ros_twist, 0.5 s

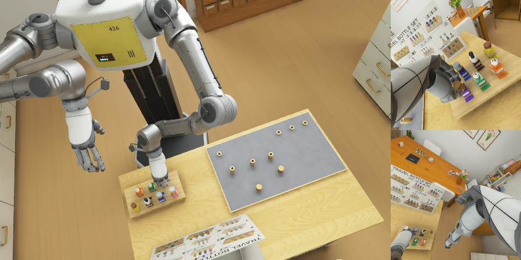R 562 10 548, 0 0 -100, 100 0 0, 104, tips 9 -10 133, 25 112 135, 7 113 135, -11 113 131. L 503 85 97, 0 -1 -100, -98 -21 0, 17, tips 16 -33 134, 26 -68 135, 7 -66 135, -11 -43 67. Base. Camera 951 365 1253, -51 -9 -86, 5 99 -13

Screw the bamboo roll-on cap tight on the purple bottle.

right_twist: {linear: {x: 0.000, y: 0.002, z: 0.000}, angular: {x: 0.00, y: 0.00, z: 0.00}}
right_gripper: {position: 0.104}
right_thumb: {thumb_x: 0.000, thumb_y: 0.000, thumb_z: 0.000}
right_index: {index_x: 0.000, index_y: 0.000, index_z: 0.000}
right_middle: {middle_x: 0.000, middle_y: 0.000, middle_z: 0.000}
right_ring: {ring_x: 0.000, ring_y: 0.000, ring_z: 0.000}
left_twist: {linear: {x: 0.002, y: -0.003, z: -0.002}, angular: {x: 0.00, y: 0.00, z: -1.90}}
left_gripper: {position: 0.001}
left_thumb: {thumb_x: 0.000, thumb_y: -0.009, thumb_z: -0.006}
left_index: {index_x: 0.000, index_y: 0.006, index_z: -0.003}
left_middle: {middle_x: 0.001, middle_y: 0.007, middle_z: -0.003}
left_ring: {ring_x: 0.000, ring_y: -0.003, ring_z: -0.010}
cmd_vel: {linear: {x: 0.000, y: 0.000}, angular: {z: 0.000}}
